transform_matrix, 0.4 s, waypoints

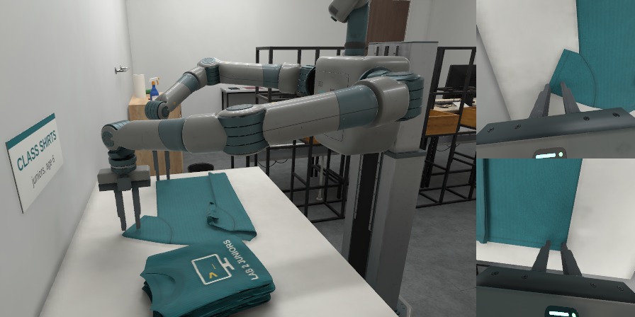R 671 -263 28, 0 0 -100, 100 -1 0, 27. L 772 85 28, 0 0 -100, -100 0 0, 27. Base. Camera 680 928 489, -24 -92 -32, -97 25 0
right matrix: 0.006 1.000 -0.002 0.671 1.000 -0.006 -0.005 -0.263 -0.005 -0.002 -1.000 0.028; gripper: 0.027
left matrix: -0.003 -1.000 -0.001 0.772 -1.000 0.003 -0.003 0.085 0.003 0.001 -1.000 0.028; gripper: 0.027
base: 0.000 0.000 0.000

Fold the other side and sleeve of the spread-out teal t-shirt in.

right matrix: 0.006 1.000 -0.004 0.680 1.000 -0.006 -0.004 -0.263 -0.004 -0.004 -1.000 0.019
left matrix: -0.003 -1.000 0.001 0.773 -1.000 0.003 -0.002 0.092 0.002 -0.001 -1.000 0.019
